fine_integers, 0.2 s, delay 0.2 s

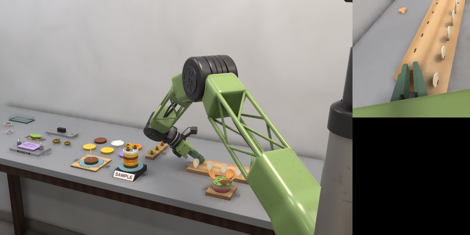R 1020 73 21, 1 -76 -64, -100 -2 0, 11. Base. Camera -390 433 695, 93 -16 -32, -17 -99 2
102045,7303,2056,17210,-16876,7965,1075,0,0,0

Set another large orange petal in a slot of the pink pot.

101712,9210,3566,18249,-17320,4832,1000,9,20,2
